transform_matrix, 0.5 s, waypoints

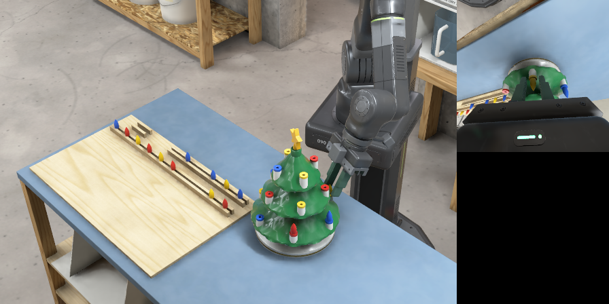R 488 93 98, 32 -25 -92, 60 80 0, 26. Base. Camera 1756 583 1298, -67 -41 -63, -49 87 -4
matrix: -0.730 0.604 0.320 0.488 0.552 0.797 -0.246 0.093 -0.403 -0.003 -0.915 0.098; gripper: 0.026
base: 0.000 0.000 0.000

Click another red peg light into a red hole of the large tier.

matrix: -0.731 0.603 0.319 0.480 0.552 0.798 -0.244 0.097 -0.402 -0.002 -0.916 0.113
